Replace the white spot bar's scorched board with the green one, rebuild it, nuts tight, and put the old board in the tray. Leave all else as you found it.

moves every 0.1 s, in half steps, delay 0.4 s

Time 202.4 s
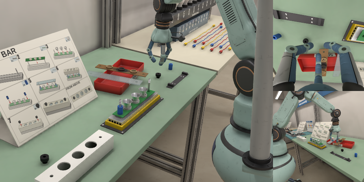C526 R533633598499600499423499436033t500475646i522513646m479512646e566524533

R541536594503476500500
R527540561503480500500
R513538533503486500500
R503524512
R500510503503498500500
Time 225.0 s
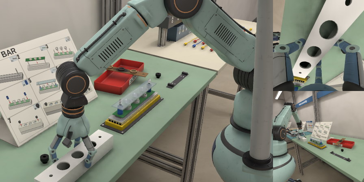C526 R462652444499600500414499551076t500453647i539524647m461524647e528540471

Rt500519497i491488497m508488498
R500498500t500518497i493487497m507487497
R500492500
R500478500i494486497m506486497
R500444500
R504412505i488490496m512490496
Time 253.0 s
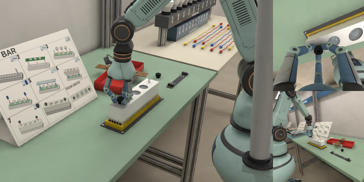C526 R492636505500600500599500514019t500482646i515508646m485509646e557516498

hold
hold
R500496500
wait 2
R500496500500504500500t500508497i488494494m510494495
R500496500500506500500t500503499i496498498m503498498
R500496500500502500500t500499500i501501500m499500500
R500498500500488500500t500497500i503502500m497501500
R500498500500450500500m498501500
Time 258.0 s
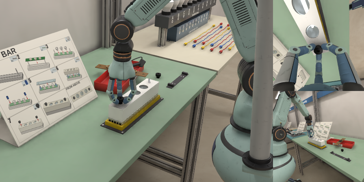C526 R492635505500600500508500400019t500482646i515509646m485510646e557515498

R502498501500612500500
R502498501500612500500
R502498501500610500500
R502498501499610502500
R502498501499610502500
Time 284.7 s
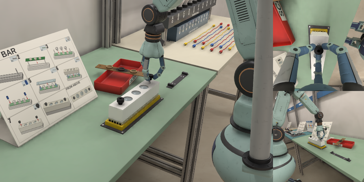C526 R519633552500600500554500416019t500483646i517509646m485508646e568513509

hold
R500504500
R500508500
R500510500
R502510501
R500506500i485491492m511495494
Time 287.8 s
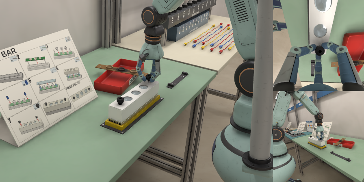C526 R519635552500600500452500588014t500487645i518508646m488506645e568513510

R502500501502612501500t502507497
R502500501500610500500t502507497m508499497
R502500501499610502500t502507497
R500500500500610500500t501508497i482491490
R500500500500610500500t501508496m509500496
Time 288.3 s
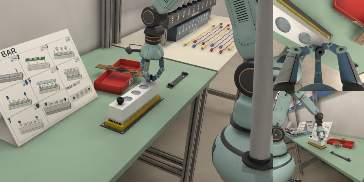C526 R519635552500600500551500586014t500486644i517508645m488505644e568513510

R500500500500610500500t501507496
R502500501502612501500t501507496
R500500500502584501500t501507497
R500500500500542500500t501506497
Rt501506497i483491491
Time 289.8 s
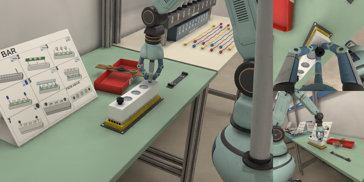C526 R520635552500600500587500451018t500485644i518508645m485508645e567513510

R500500500500388500500t500495502i500501501m497503502
R500500500500388500500
R500500500500390500500i501501500
R500500500501388498500t500499500m499501500
R500500500501388498500
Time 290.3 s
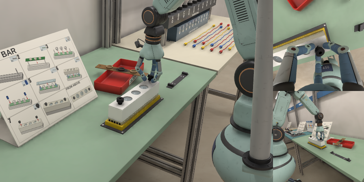C526 R520635552500600500596500526027t500479645i520511646m482510645e568513510

R500500500500388500500
R500500500498388499500
R500500500498390499500
R500500500500390500500
R500500500500388500500
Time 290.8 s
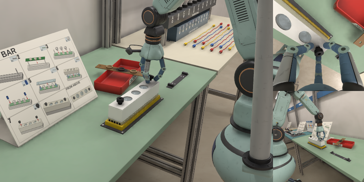C526 R520635552500600500526500597031t500477646i521512646m480512646e568513510

R500500500501388498500
R500500500501390498500
R500500500500388500500
R500500500500390500500
R500500500500390500500
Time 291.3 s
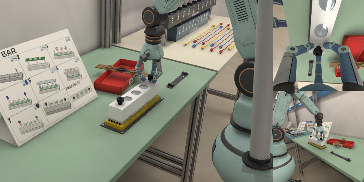C526 R520635552500600500430500571031t500476646i521512646m479512646e568513510

R500500500501388498500
R500500500501388498500
R500500500500390497500
R500500500498390499500
R500500500500390500500
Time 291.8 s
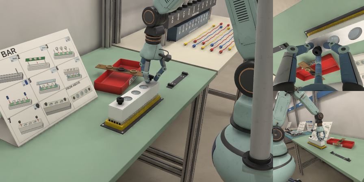C526 R520635552499600500403499476031t500476646i521512646m479512646e568513510

R500500500500390500500
R500500500500388500500
R500500500500388500500
R500500500501388498500
R500500500501414498500t500511500i490495500m510494500
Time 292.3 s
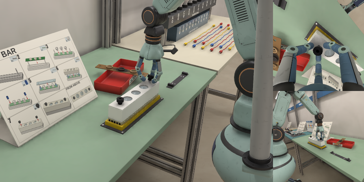C526 R520635552500600500471500404031t500476646i521512646m479512646e568513510

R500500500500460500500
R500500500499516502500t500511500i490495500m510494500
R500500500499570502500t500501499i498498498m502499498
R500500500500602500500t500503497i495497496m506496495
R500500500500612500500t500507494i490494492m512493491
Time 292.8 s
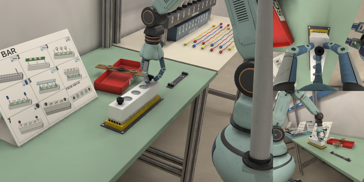C526 R520635552501600500558500418023t500481647i518510647m483510647e567513510

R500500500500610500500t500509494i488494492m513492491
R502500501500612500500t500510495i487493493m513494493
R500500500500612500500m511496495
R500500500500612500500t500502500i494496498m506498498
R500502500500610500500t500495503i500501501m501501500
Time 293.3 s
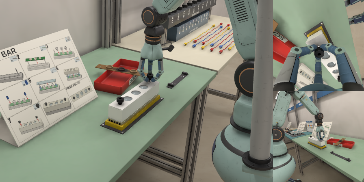C526 R519635552500600500488500401010t500487644i512507645m489505644e567513510

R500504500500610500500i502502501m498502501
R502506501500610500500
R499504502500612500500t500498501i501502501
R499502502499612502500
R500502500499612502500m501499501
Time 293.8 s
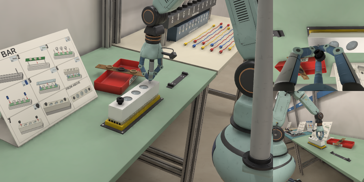C526 R520635552500600500408500460000t500492643i507503642m494504642e568513510

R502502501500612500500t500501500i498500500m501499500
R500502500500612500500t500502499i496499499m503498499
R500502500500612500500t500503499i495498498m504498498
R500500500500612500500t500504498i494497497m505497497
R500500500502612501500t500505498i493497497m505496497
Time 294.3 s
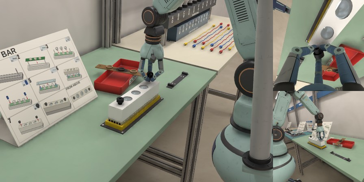C526 R520635552500600500419500559005t500489644i510505644m492505643e568513510

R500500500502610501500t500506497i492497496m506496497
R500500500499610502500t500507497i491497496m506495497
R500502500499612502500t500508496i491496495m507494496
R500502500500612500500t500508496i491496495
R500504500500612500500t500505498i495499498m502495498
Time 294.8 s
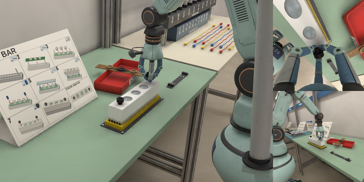C526 R520635552500600500510500600003t500489644i509504644m494505643e567513510

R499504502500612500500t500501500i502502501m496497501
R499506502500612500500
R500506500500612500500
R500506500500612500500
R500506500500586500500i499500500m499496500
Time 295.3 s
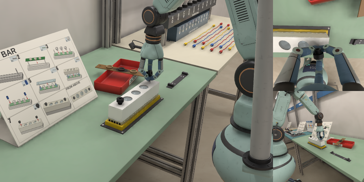C526 R520635552500600500591500542000t500491644i506502642m496505643e568513510

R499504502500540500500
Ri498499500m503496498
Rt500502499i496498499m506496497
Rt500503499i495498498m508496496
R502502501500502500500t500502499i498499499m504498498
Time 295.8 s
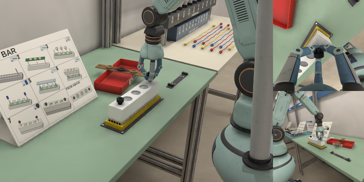C526 R519635552500600500589500454004t500490644i508504643m491504644e568513510

R502502501500506500500t500499500i501500500m499500500
Rt500498500i503502500m498501500
R500502500500496500500t500495500i504503500m496502500
R500502500500468500500t500489501i509506501m492506501
R500502500501426498500t500489501i510506502m491507501
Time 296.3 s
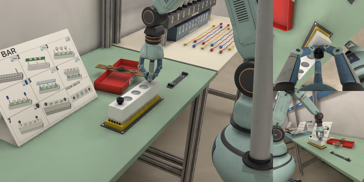C526 R520635552500600500588500452003t500490644i508504644m490503645e568513510

R500500500501400498500t500492501i509505502
R500500500500392500500t500496501i505503502m496504501
R500500500500388500500
R500500500500388500500
R500500500500388500500
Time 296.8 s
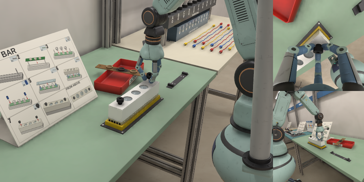C526 R520636552500600500599500485025t500479645i517510645m482509645e567513510

R500500500500388500500
R500500500500388500500
R500500500500390497500
R500500500500390497500
R499500502500390500500
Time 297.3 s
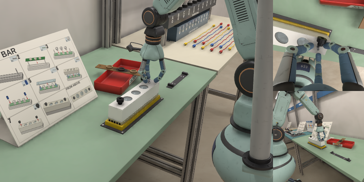C526 R520636552500600500563500578031t500476646i520512647m479512646e568513510

R500500500500388500500
R500500500500388500500
R500502500500390500500
R500502500500388500500
R500500500501388498500
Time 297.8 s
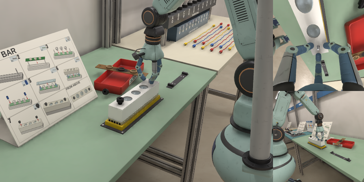C526 R520636552500600500465500594031t500476646i520512647m479512646e567513510

R500500500501390498500
R500500500501388498500
R500500500498388499500
R500500500498388499500
R500500500500390500500
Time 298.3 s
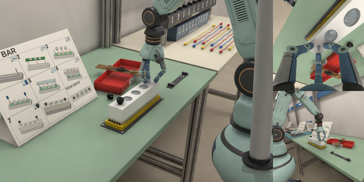C526 R520636552500600500401500517031t500476646i520512647m479512646e567513510

R500500500501390498500
R500500500501390498500
R500500500500388500500
R500500500500390500500
R500500500500388500500
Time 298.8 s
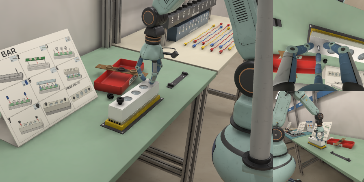C526 R520636552500600500435500424031t500476646i520512647m479512646e567514510

R500500500500388500500
R500500500500414500500t500511500i490494500m510495500
R500500500500458500500
R500500500500514500500t500511500i490494500m510494500
R500500500500570500500t500503499i495497498m505497498
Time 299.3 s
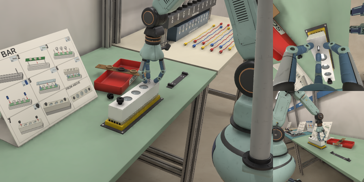C526 R520636552500600500533500406031t500476646i520512647m479512646e567514510

R500500500500602500500t500502500i498498500m503498500
R500500500500612500500t500504498i494497497m505497497
R500500500500610500500t500508496i489494494m511494494
R500502500500612500500t500512494i484491490m515491490
R499500502500612500500
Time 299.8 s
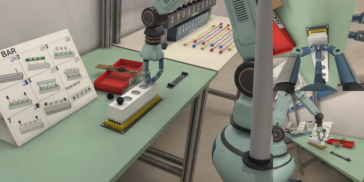C526 R520636552500600500528500404008t500488646i510506646m489506646e567514510

R499500502500610500500t500509496i486493491
R499500502502610501500i485495491m511489492
R500500500502610501500i484497491
R500500500499612502500i482499491m508488493
R500500503499612502500
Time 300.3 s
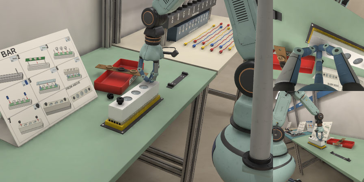C526 R520636552500600500432500427002t500492644i509502645m493507645e567514511

R500500503500610500500t500509495i483501492m507485493
R499498502500612500500i483503493
R500498503500612500500t500508495i483505493m505483493
R499500504502612501500i484507494m504483493
R499500504502610501500t501507496i486508495m503483494
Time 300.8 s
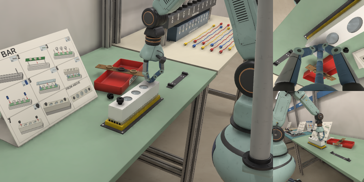C526 R520636551500600500402500522002t500492645i509498644m495509644e567514510

R500498503500610503500t501507496m502484494
R502500504499612502500t501508496m502483494
R502500504500612500500t501509495i485509495m505482493
R503500502500612500500t501510494i484508494m505482492
R504500501500612500500t501511494m505482492
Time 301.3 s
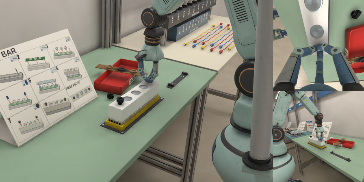C526 R519636551500600500468500595002t500491645i508497644m495508644e567514510

R504500498500612500500t501513493i491490493m504484493
R500500500502612501500t501512493i497488495m509491493
R500500503502610501500t500511494i501490498m513503495
R500502503500610500500t500510495i503492500m512505496
R499502504499610502500t500510495
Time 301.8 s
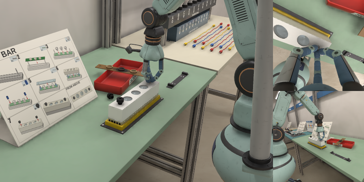C526 R520636552500600500566500575003t500490645i496508640m491496643e567514511

R499502504500612500500m512504496
R502502504500588500500t500509495i503492500m512504496
R502502504500544500500t500508496i504492501m511504497
Ri505493501
Rm510504498
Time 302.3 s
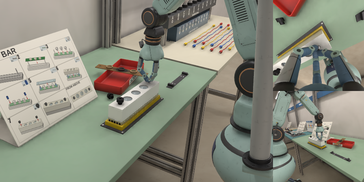C526 R519636551500600500598500482004t500490646i493506639m491495642e567514510

Rt500507497i506493502m510505498
R502500501500500500500m509505498
hold
Rm510504498
hold
Rt500506497i503497502m506501498
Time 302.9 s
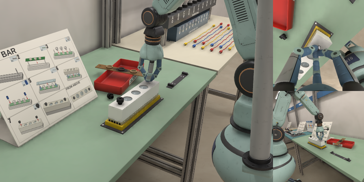C526 R519636551500600500588500453004t500490646i494507639m490495643e567514510

R502504504500502500500t500500498i510501504m500504500
Rt500491500i519507506m491509502
R504504505501498498500t500486501i524509507m487512503
R504504505501476498500t500488501i524508506m488510503
R502502501500436500500i515501502m495510501
R500500500500402500500i507498501m499507501
R500500500500390500500i502497500
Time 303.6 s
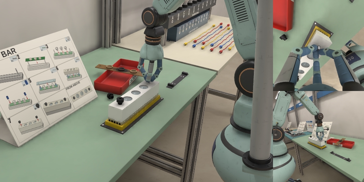C526 R520636552500600500587500451009t500486646i503511643m487500644e567514510

R500500500500390500500
R500500500500388500500
R500500500500390500500
R500500500500388500500
R500500500500388500500
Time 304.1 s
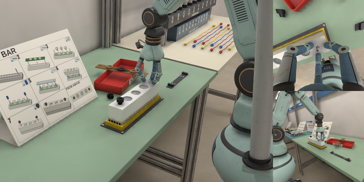C526 R520636552500600500597500523032t500476647i522513647m479512647e567514511

R500500500501388498500
R500500500501388498500
R500500500498390499500
R500500500498388499500
R500500500500390500500
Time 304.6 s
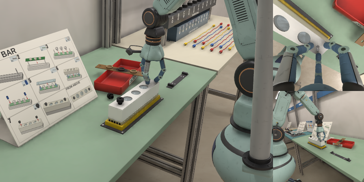C526 R520636552500600500530500595032t500476647i521513647m479512647e567514511

R500500500500390500500
R500500500500388500500
R500500500501388498500
R500500500501388498500
R500500500500390500500
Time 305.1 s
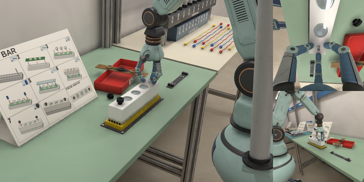C526 R520636552500600500433500574032t500476647i521513647m479512647e567514511

R500500500500390500500
R500500500500388500500
R500500500501386498500
R500500500501388498500
R500500500500390500500
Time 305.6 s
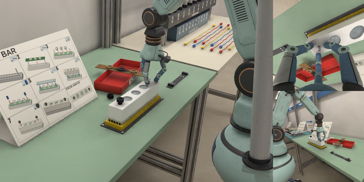C526 R520636552500600500402500480032t500476647i521513647m479512647e567514511

R500500500500390500500
R500500500501390498500
R500500500501390498500
R500500500500388500500
R500500500500406500500t500509500i491495500m509495500
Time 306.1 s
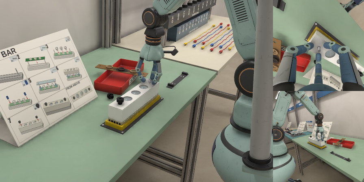C526 R520636552500600500469500405032t500476647i521513647m479512647e567514511

R500500500500450500500t500512500i489493500m511494500
R500500500500502500500t500511500i489494500
R500500500500558500500t500504498i494496497m506497497
R500500500500596500500t500502500i497498499m503498499
R500500500500610500500t500504498i495497497m506496497
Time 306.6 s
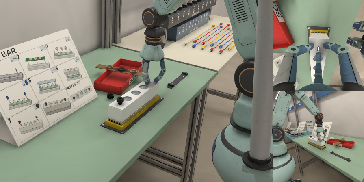C526 R520636552500600500557500418025t500480647i518511647m482510647e567514511

R500500500500610500500t500508497i490494495m512493494
R500500500500612500500t500512494i485491491m517490490
R502500501500612500500t500509495
R500500503500610500500i486494491m514489490
R500500503499610502500i485496492
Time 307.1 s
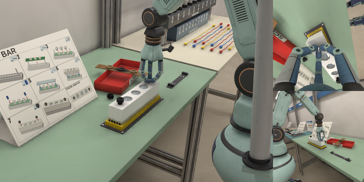C526 R520636552500600500492500400006t500490645i509505645m490507646e567514511

R500500503500612503500m511487491
R500498503500614500500i484499491
R499498502500612500500i483501492m508485492
R499500502500612500500
R500498503502610501500i482503492m507484492
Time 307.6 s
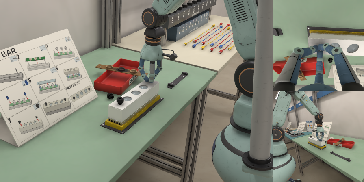C526 R520637552500600500410500456002t500493644i509500645m494509645e567514511

R499498504502610501500i482505493m506483492
R498500503499612502500
R498500503499612502500i482503492m512496493
R499500504500612500500i485498493
R500500507502614501500t500508496i485498492
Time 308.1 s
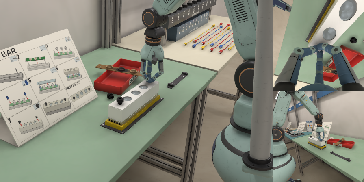C526 R520637552500600500416500555001t500493644i509497644m494505645e567514511

R500500507502612501500t500508496m512496493
R500500507502598501500t500497503i502505503m497505503
R501500506500556500500t500497502i502507503
Ri503510504m496506503
R501500506500502500500t500499501i501510503m498504502
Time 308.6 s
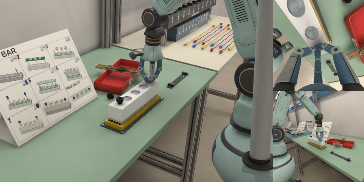C526 R520637551500600500505500600001t500492644i510496644m493501644e567514511

Ri498509501m499501501
R500500500t500501500i497504500
R500496500i497501499m500499499
R500480500t500502499i498498499
R500466500500492500500t500497498i504501499m496502499
